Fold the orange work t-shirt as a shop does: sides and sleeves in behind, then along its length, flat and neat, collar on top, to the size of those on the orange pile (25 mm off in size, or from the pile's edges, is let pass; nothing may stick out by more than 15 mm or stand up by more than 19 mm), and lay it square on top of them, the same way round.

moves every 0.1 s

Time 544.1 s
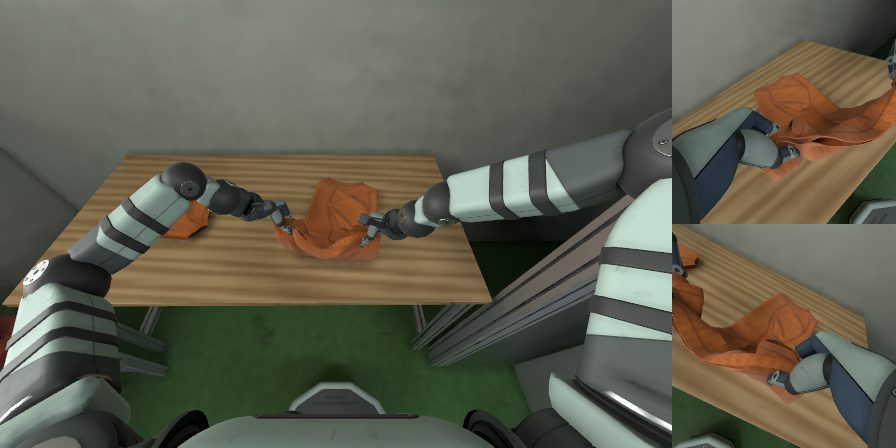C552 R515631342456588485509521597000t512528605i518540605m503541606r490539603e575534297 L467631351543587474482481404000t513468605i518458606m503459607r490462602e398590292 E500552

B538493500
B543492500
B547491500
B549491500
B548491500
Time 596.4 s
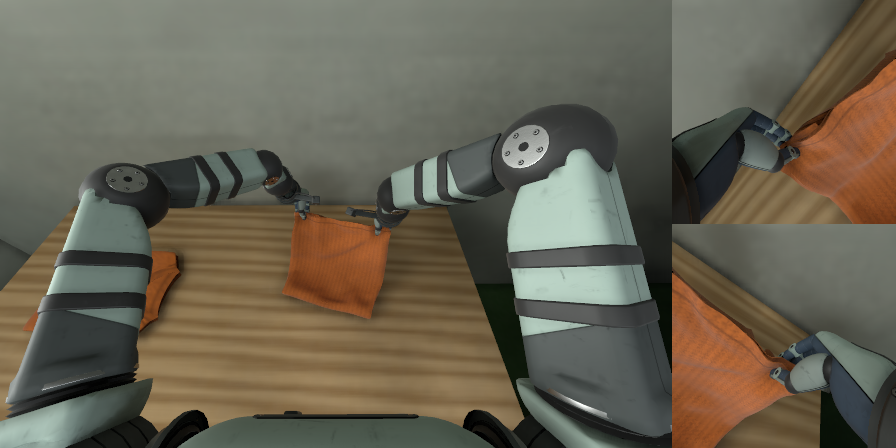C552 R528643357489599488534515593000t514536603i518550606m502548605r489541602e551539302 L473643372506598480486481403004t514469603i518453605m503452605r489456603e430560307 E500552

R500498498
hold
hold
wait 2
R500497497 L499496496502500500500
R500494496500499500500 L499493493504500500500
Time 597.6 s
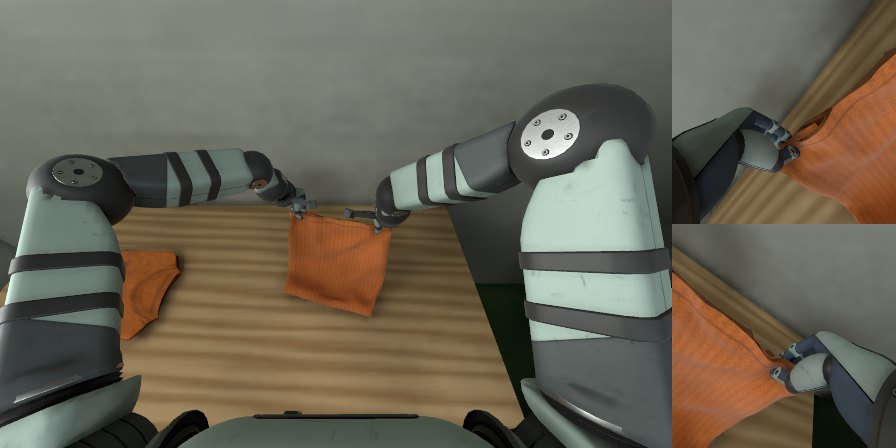C552 R526636353492599493531510594000t514536603i518550606m502548605r489541602e550532298 L472636366506599489487490401004t514469603i518453605m503452605r489456603e422554303 E500552

R498482490505498498500m502487493 L497482485505499500500
R498482490505497498500 L497482485505499500500
R497483489504497499500i498472486 L497482485505499500500
R497483489504498499500 L497482485505499500500
R498482489505498498500 L497482484505499500500
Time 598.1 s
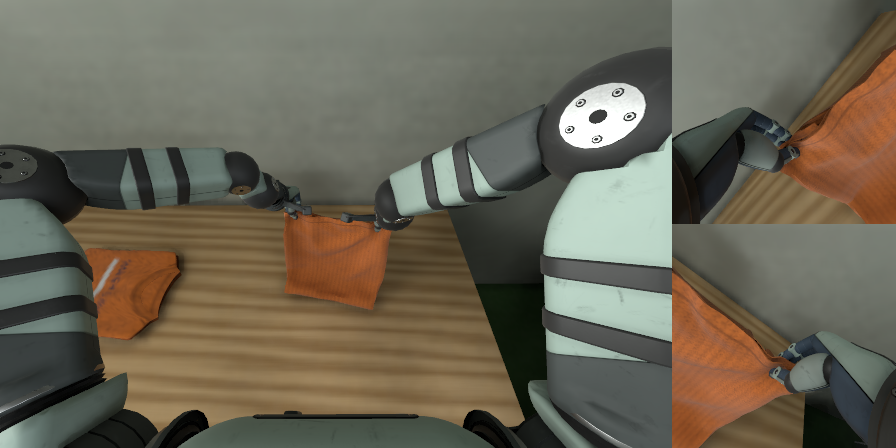C552 R525627348495600501527500596000t515536603i518550606m506548605r489541602e549524292 L470627359506600499489500401003t514469603i518453606m503452605r489456603e415547298 E500552

R498482489505497498500 L496481484505499500500e489493491
R497482489505497498500 L497481484505499500500
R498483489505498499500 L497482485505498500500
R498483490505498499500 L497482485505498500500
R498483490505498499500 L497482485505499501500
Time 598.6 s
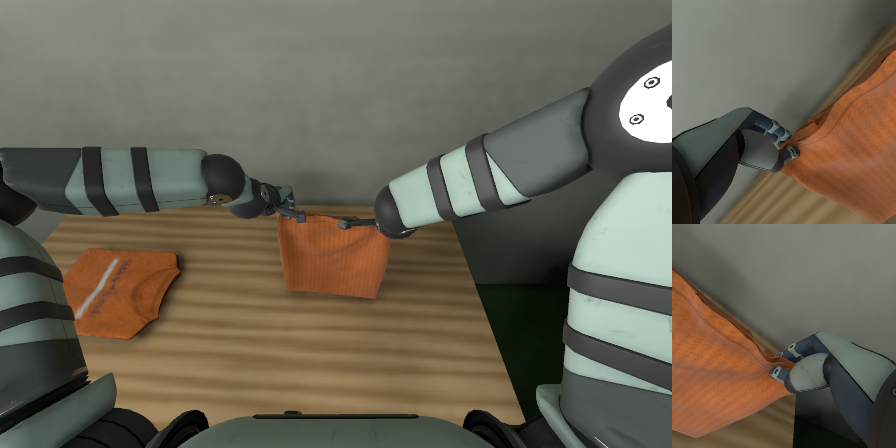C552 R524618343498599510523490597000t515536603i519550607m506548606r489541602e547518284 L468617352506599509492510401003t514468603i518453606m503452605r489456603e410542292 E500552

R498482489505498498500 L497482485505499501500
R497482488505497498500 L497482484505499500500
R497483489505497499500 L497482484505499500500
R498483489505498499500 L497482485505498501500
R498483490505498499500 L498482485505498501500
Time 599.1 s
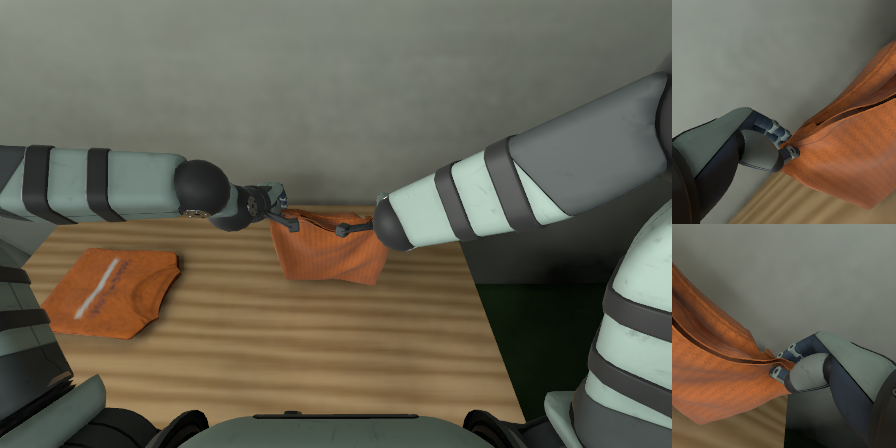C552 R522608338500598520518480596000t516536603i519550607m506548606r489541602e546512276 L466608344505598519494519402003t514468603i518453606m503452605r489456603e408535287 E500552

R498485491504498499500 L498484486504499501500
R498488491503498499500 L498487489504499500500
R499490493503499499500 L499490492503499500500i498525487
R500493495 L500493494
R500496498501499500500 L500496496501500501500m501512494
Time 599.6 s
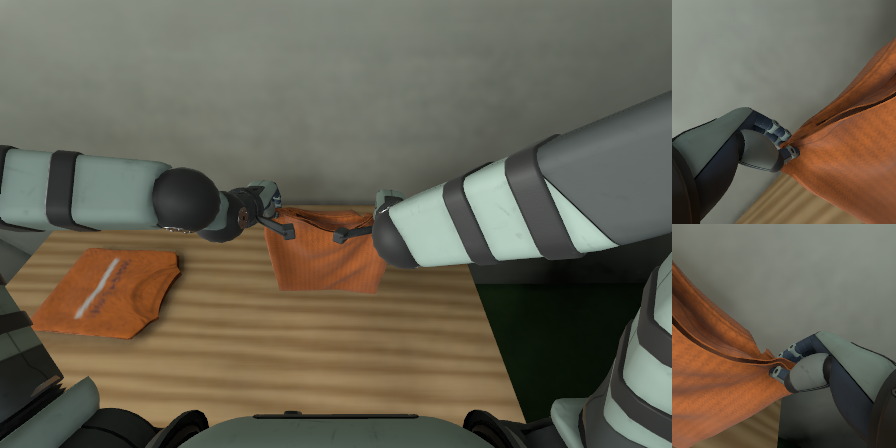C552 R521603335501597526515474596000t516536603i519550607m506548606r489541602e545508270 L465602340505597525496525403003t514468603i518452606m503452605r489456603e408531283 E500552

hold
Lm500513494
hold
R501499498
Lr501503499
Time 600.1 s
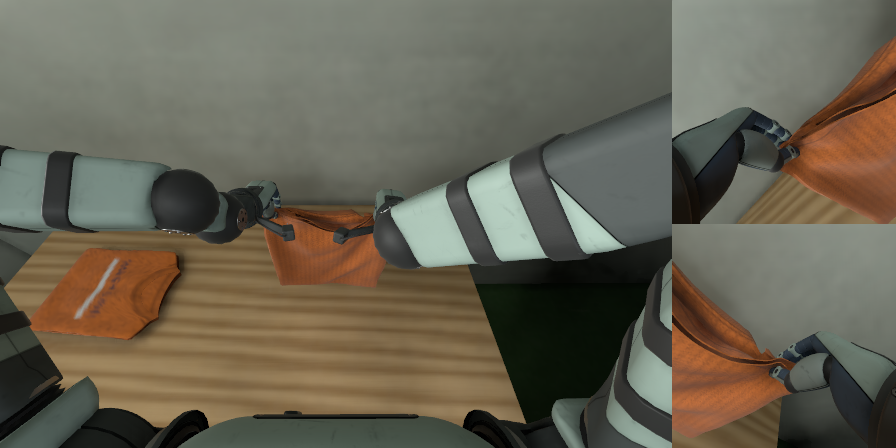C552 R521602335501597526514474596000t516536603i519550607m506548606r489541602e545508269 L465601339504597526495526403003t514468603i518452606m502452605r489457603e408531282 E500552

R501499497 L501499498
L502499498
R502499498 Lt505463477
hold
Li498526486
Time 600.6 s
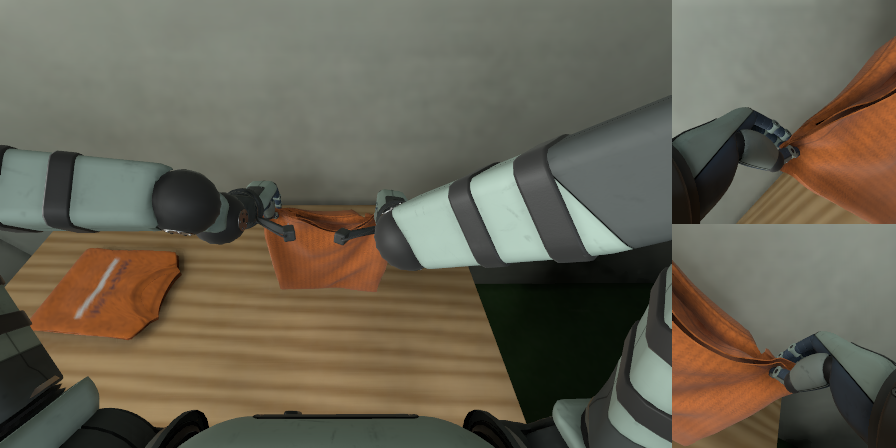C552 R522602334501597526514474596000t516536603i519550607m506548606r489541602e545508269 L465601339504597526495526404003t514468603i518452606m502452605r489457603e408530282 E500552

Lr500503499
hold
Lm502513493
hold
hold
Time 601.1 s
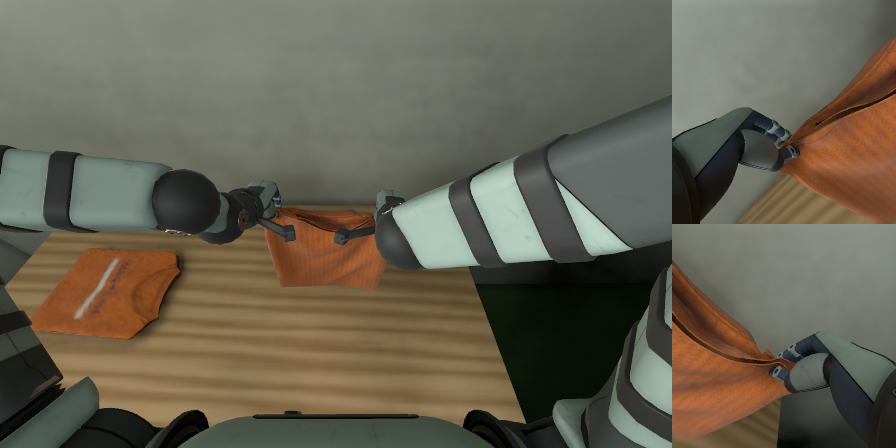C552 R522602334501597526514474596000t516536603i519550607m506548606r489541602e545508269 L465601339504597526495526404003t514468604i518452606m503452605r489457603e408530282 E500552

hold
hold
hold
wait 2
B499502502
B496511508
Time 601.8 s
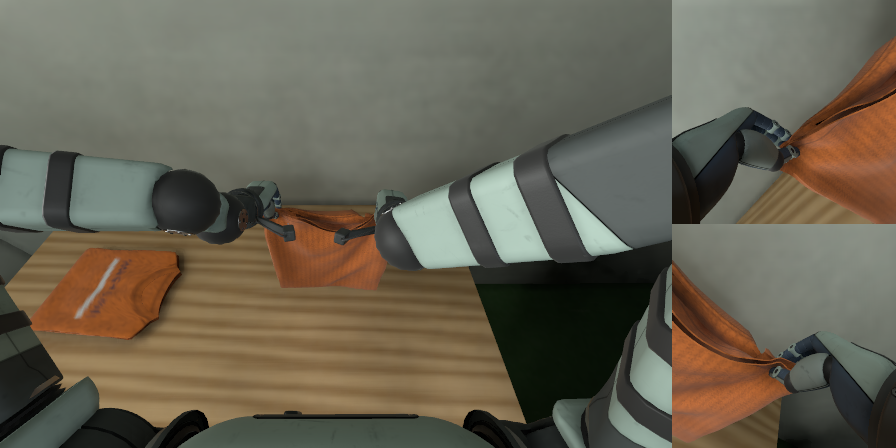C552 R521602334501597526514474596000t516536603i519550607m506548606r489541602e545508269 L465601339504597526495526403003t514468604i518452606m503452605r489457603e408530282 E500552

B492523517
B488535526
B484544533
B481550538
B480553540
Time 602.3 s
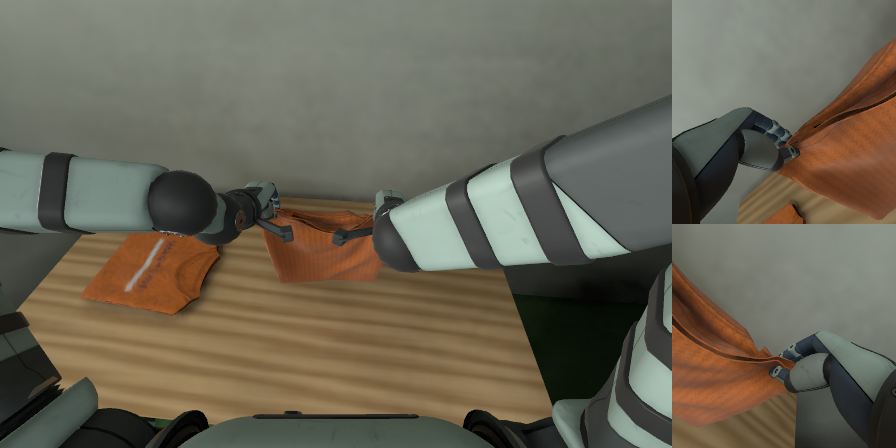C552 R521602334501597526514474596000t516536603i519550607m506548606r489541602e544508268 L464601339504597526496526403003t514468604i518452606m503452605r489457603e407530281 E500552

L502498498 B481552538
L505498499500500500500 B483547535
B485540531
B489530523
B493518514
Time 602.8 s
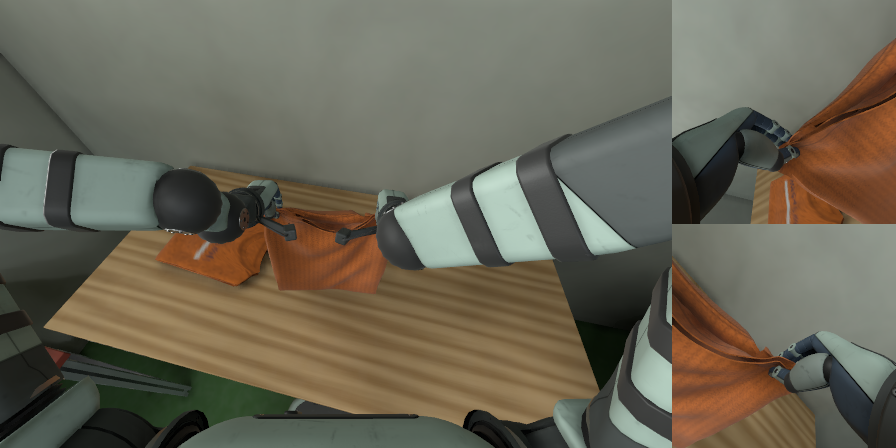C552 R523602335501597526514474595000t516536603i518550607m506548606r489541602e548508270 L466601339505597526495526404003t513468604i518452606m503452605r489457603e410530283 E500552

B498508507
R505500500 B503505509
B508509520
B512517534
B515524546
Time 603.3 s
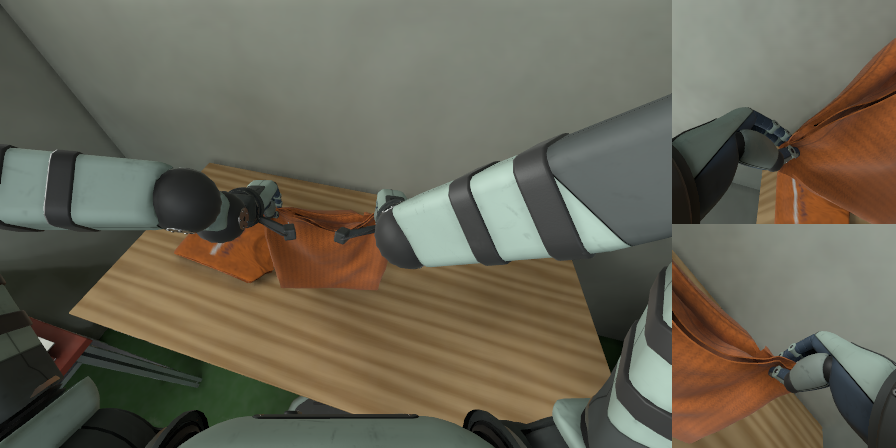C552 R520602335500597526515474596000t516536603i518550607m506548605r489541602e542508270 L464601340503597526495526403003t513468604i518452606m503452605r489457603e404531283 E500552

B518530557
B521534565
B523538571
B523539573
B523539575
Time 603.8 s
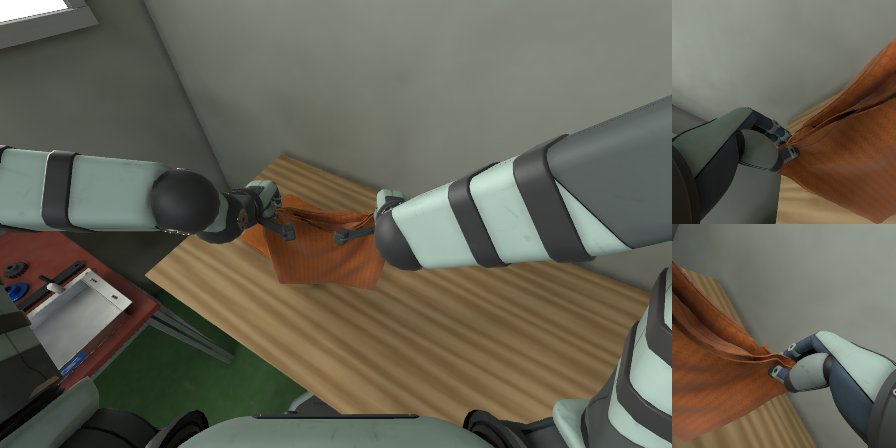C552 R521602334501597526514474596000t517536603i518550607m506547605r489541602e542508271 L465601339504597526496526403003t513468604i518452606m503452605r489457603e404530281 E500552

B523539575
L499499497 B522537570
B520534564
Rm498488494 B517529555
B515524546
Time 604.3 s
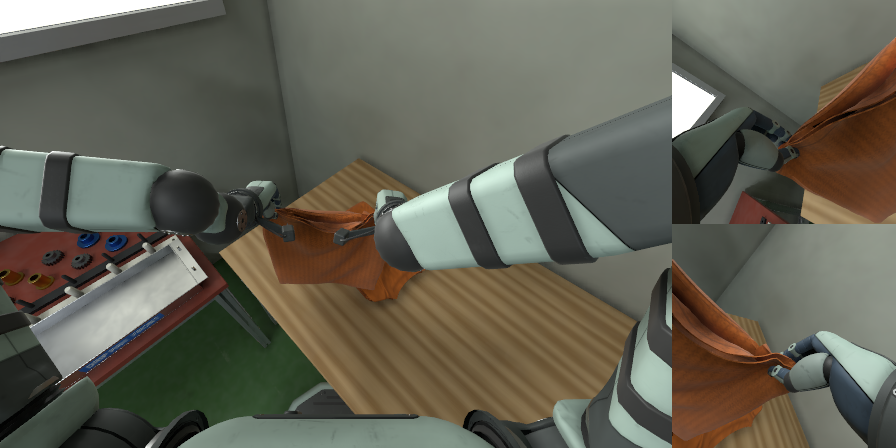C552 R522602334501597526514474596000t518536603i518550607m505546605r489541602e546508268 L465601339505597525496526403003t513468604i518453606m503452605r489457603e409530281 E500552

Rt501534478r500499500 B511516533
Ri497471485 B507510521
hold
Ri497470485
Rt501534477
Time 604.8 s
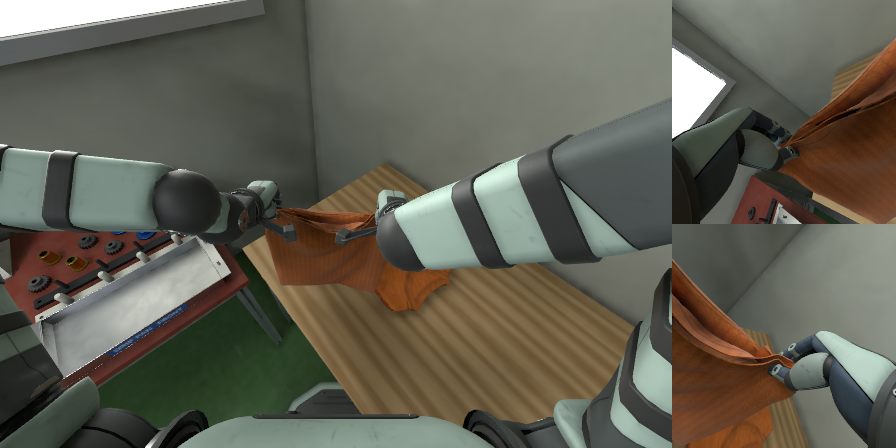C552 R522602334501597526514474596000t518537603i519551607m503542604r489540602e546508268 L466601339504597526495526404003t512468604i518453606m503452605r489457603e409530282 E500552

Rr500499500
Rm501492495
Ri497469484
hold
hold
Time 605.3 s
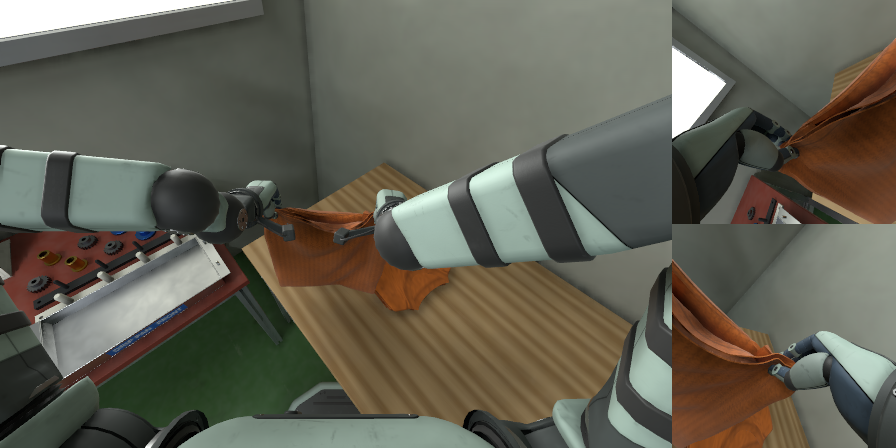C552 R521602334501597526514474596000t518538603i518551607m503542603r489539602e545508269 L465601339504597526496526403003t512468604i518453606m504452605r489457603e408530282 E500552

hold
hold
hold
hold
hold
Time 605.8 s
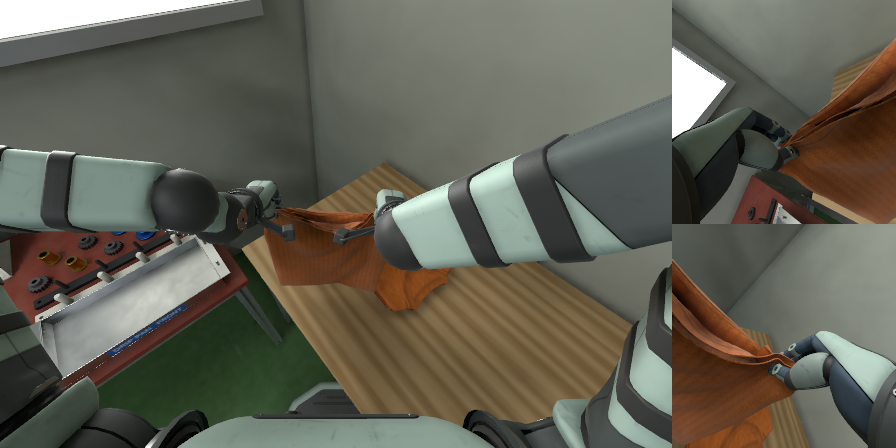C552 R521602334501597526514474596000t518538603i518552607m503542603r489539602e545508269 L465601339504597526495526404003t512468604i518453606m503452605r489457603e408530282 E500552

hold
hold
hold
hold
hold
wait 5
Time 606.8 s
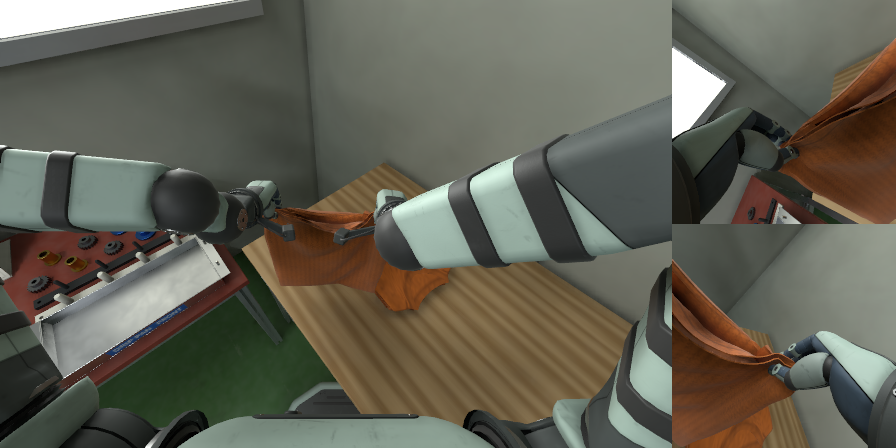C552 R521602334501597526514474596000t518538603i518552607m503542603r489539602e545508269 L465601339504597526495526403003t512468604i518453606m503452605r489457603e408530282 E500552

R502500502500499500500 L502499500500499500500
R504500506 L503500502
R506500510501498500500 L505500505501498500500
R507500514501496500500 L507500507501497500500
R509500518501495500500 L509499508501497500500
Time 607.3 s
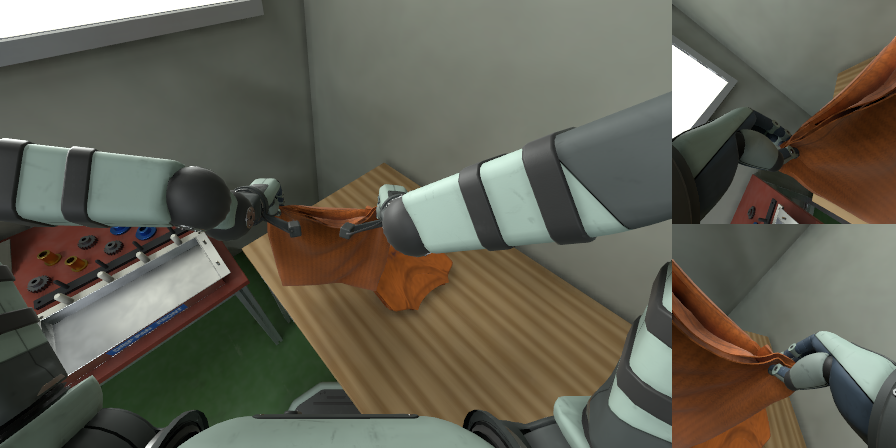C552 R523602339500596527511473596000t518538603i518552607m503542603r489539602e549509272 L467601342504596527498527404003t512468604i518453606m503452605r489457603e412530284 E500552

R510500520501495500500 L510499509501496499500
R510500520501495500500 L510499509501496499500
R510499521501495500500 L509500509501496500500
R510499521501495500500 L509500510501496500500
R510500521501494500500 L509499510501496500500
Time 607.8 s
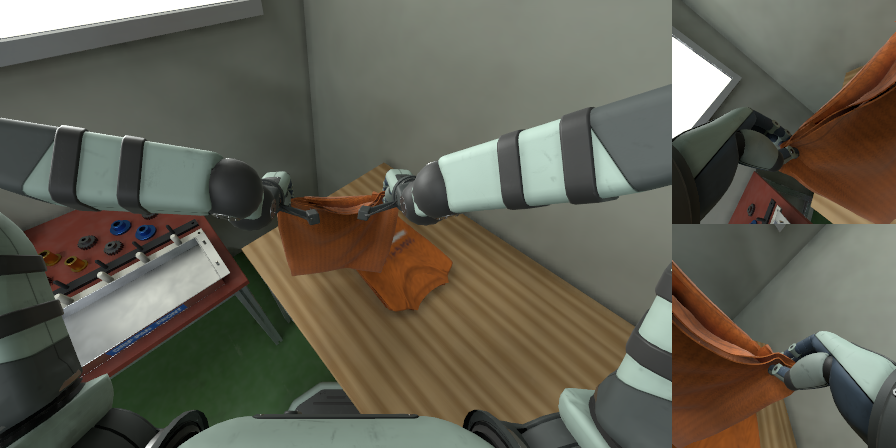C552 R527602350498596528502472596000t519538603i518552607m503542603r489539602e560513278 L471602347503596528505528404003t512468604i518453606m504452605r489457603e420529289 E500552

R509500521502494500500 L509499509501496500500
R509500521502495500500 L510500509502496499500
R509499521501495500500 L510500510502496499500
R508499521501495500500 L509499510501496500500
R508500521502495499500 L509499510501496500500
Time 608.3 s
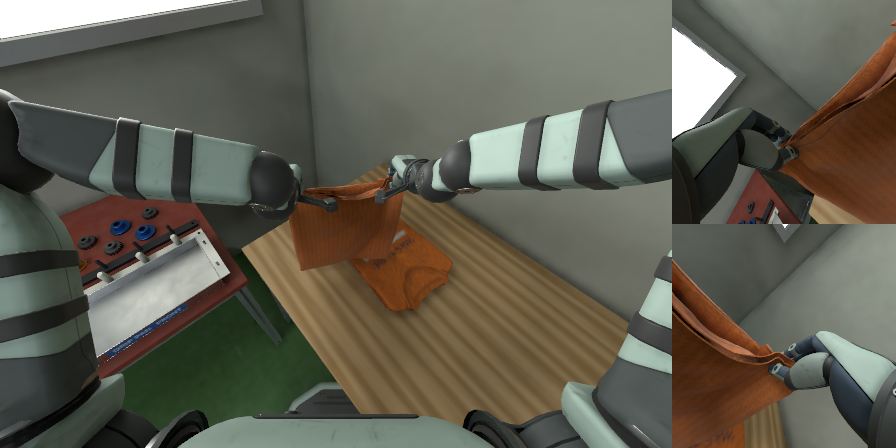C552 R532603362495595529492470595000t519538603i518552607m503541603r489539602e569518283 L476602353501595530512530405003t512468604i518453606m504452605r489457603e429529292 E500552

R508500521502495500500 L509499509501496500500
R508500521501494500500 L509500509501496500500
R508499521501494500500 L510500510502496500500
R508499521501495500500 L510499510502496499500
R507500520501495500500m501494497 L510499510501496499500
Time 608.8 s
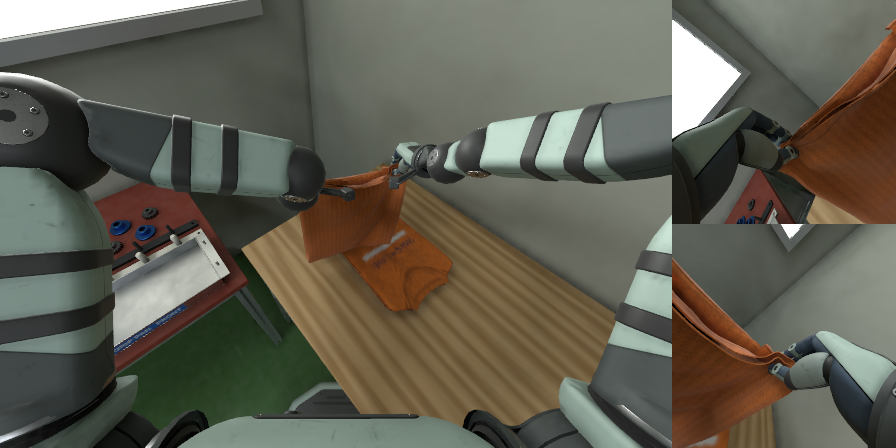C552 R536603376492595531481468593000t519538603i518552607m503540602r489539602e573524287 L482602360499595533520532407003t512468604i518453606m504452605r489457603e439530295 E500552

R506500520502495500500 L509500509501496500500
R507500521502495500500 L509500509501496500500e522501501
R507500521501494500500 L510499510501496500500e522501501
R507499520501494500500 L511498510502496500500e520505503
R506499520501495500500 L510500510502496500500e518508504
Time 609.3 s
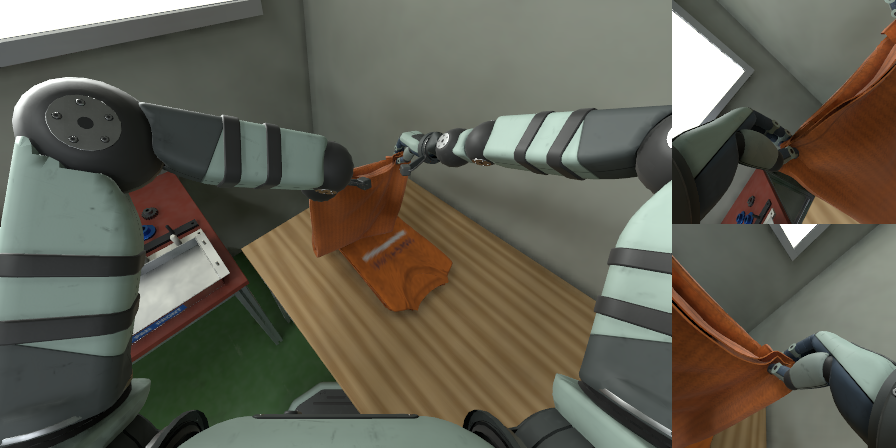C552 R540604388489594532472467590000t520538603i518552607m505540603r489539602e575531293 L487602366497594534527534410003t512468604i518453606m504452605r489457603e449532297 E500552

R506499521502495500500 L510500510501496500500
R505499521502495500500 L510500510501496500500
R506500520501495501500 L510499510502496499500
R505500520501495501500 L510499509502497499500
R506499520502495500500 L510499509501497500500
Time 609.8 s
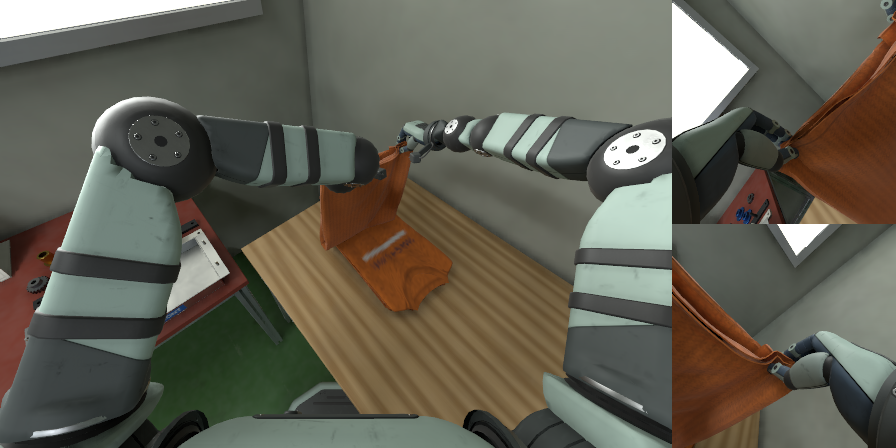C552 R543604400485594532464465586000t520538603i518552607m505540603r489539602e575541299 L493602372495593536533536413003t512468604i518453606m504452605r489457603e459536298 E500552

R505499520502495500500 L510499510501496500500
R505499520501495500500 L510500510501496500500
R504499518501495500500 L509500509502496500500
R503499514501496500500 L507499507
R502499509501497500500 L505499505501498500500
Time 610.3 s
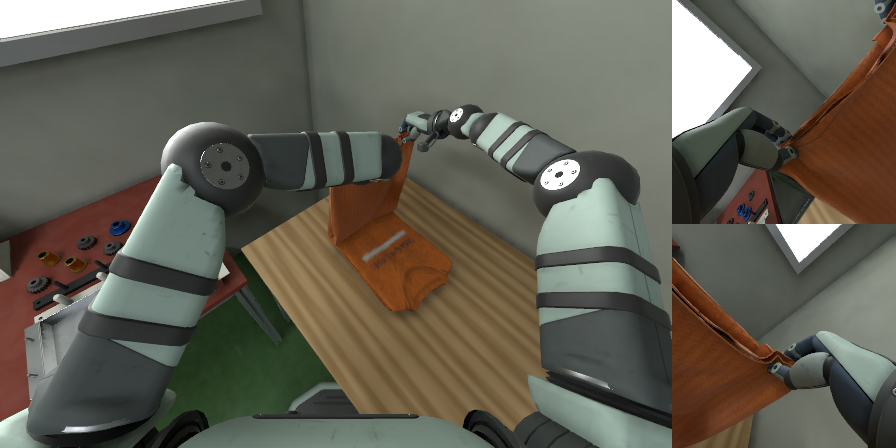C552 R546604410482593532456463582000t520538603i518552607m505540603r489539602e571555306 L498603378492593537538537415003t512468604i518453606m504452605r489457603e469542298 E500552

R500499505 L503499503
R500499501 L501499500
R499498499
hold
hold
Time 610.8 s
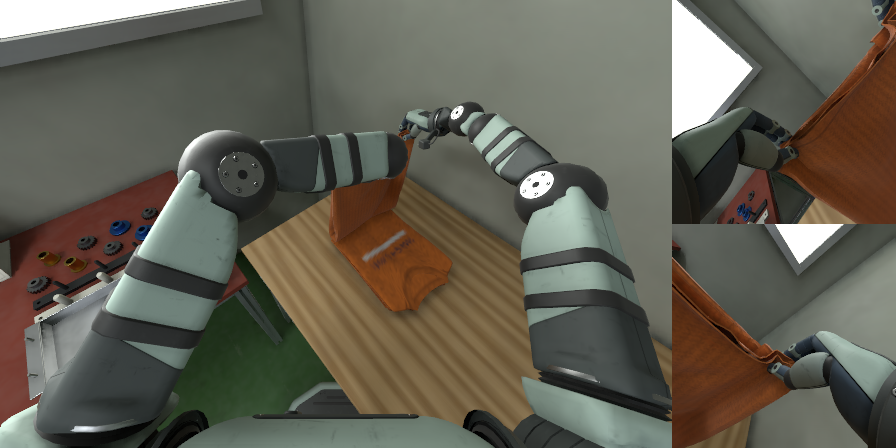C552 R547604413482593532455463581000t521538603i518552607m505539603r489539602e570560307 L500602380491592537539538416003t512468604i518453606m504452605r489457603e471543298 E500552

hold
hold
R498499496 L497499498
R497498496 L496499498
hold
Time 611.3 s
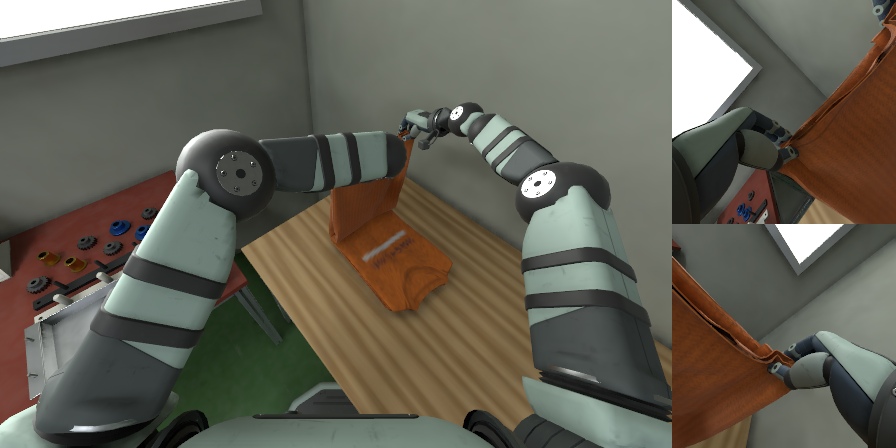C552 R546604413482593532455463581000t521538603i518552607m505539603r489539602e570559307 L500602380491592537539538416003t512468604i518453606m504452605r489457603e471543298 E500552

hold
hold
hold
hold
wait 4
B501502505
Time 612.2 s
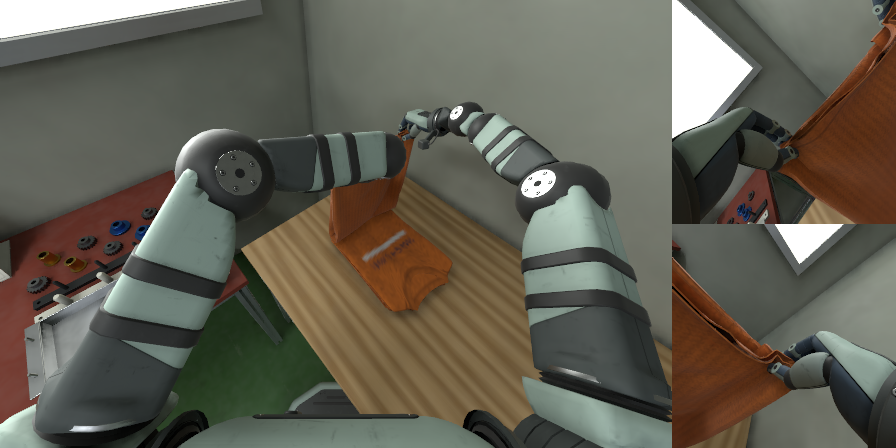C552 R546604413482593532455463581000t521538603i518552607m505539603r489539602e570559307 L500602380491592537539538416003t512468604i518453606m504452605r489457603e471543298 E500552

B504507516
B507512527
L493500500500499499500 B507513527
B504508516
hold
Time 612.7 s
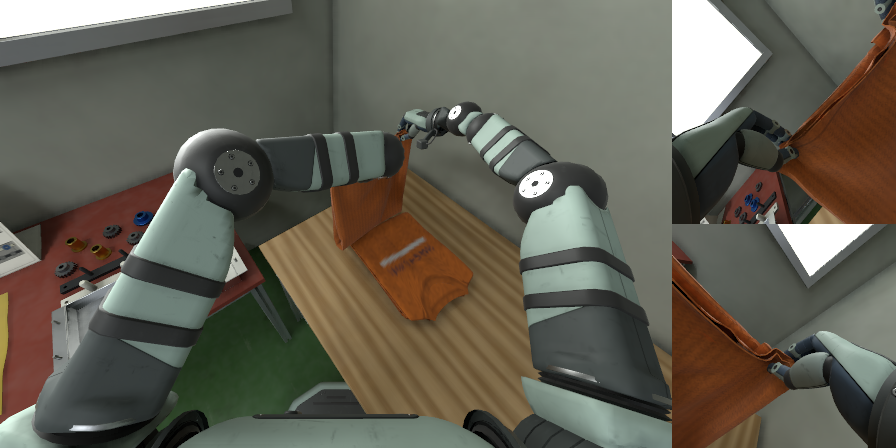C552 R546604413482593532454463581000t521539603i518552607m505539602r489539602e572559306 L499603380492593537540537416003t512468603i518453606m504452605r489457603e473543297 E500552

R508497493501500501500
hold
hold
hold
hold
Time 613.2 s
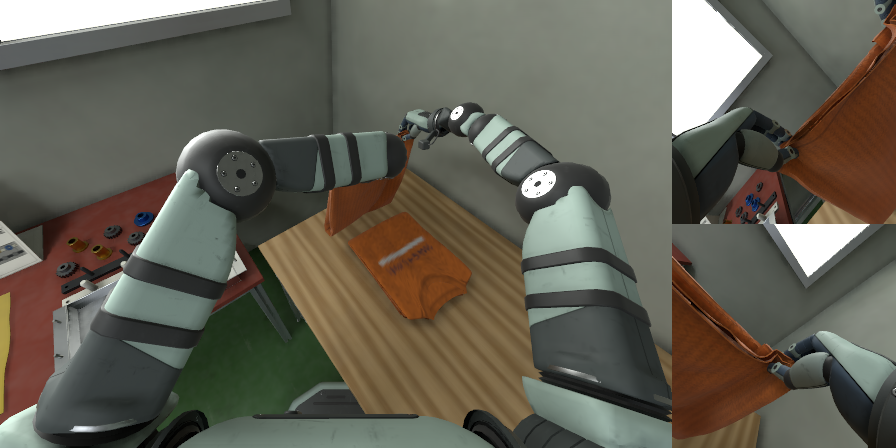C552 R546604413481593533455462581000t521539603i518552607m505539602r489539602e569560308 L499602380491592537540538416003t512468603i518453606m504452605r489457603e470543299 E500552

hold
hold
hold
R500499496 L500499497
L498499499
